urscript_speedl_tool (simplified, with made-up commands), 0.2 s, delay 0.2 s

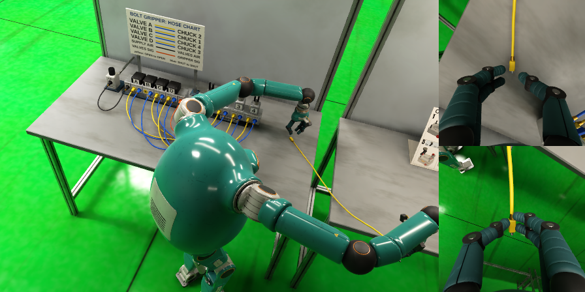R 728 1122 588, -1 100 0, 98 1 18, 5, tips 0 -12 144, 12 9 146, -12 12 146. L 484 1226 1290, -1 100 3, -92 0 -39, 22, tips 0 20 146, 12 -19 146, -12 -19 147. Base. Camera 1293, 6 73 69, 100 -8 0

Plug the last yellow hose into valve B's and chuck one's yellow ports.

right: speedl(in_tool([0.000, 0.000, 0.000, 0.00, 0.00, 0.00]), a=5)
right: rq_move(255)
right: set_thumb([0.000, 0.000, 0.000])
right: set_index([0.000, 0.000, 0.000])
right: set_middle([0.000, 0.000, 0.000])
left: speedl(in_tool([0.007, 0.002, 0.076, 0.00, 0.00, 0.00]), a=5)
left: rq_move(212)
left: set_thumb([0.000, 0.000, 0.000])
left: set_index([0.000, 0.000, 0.000])
left: set_middle([0.000, 0.000, 0.000])
set_base([0.000, 0.000, 0.00])
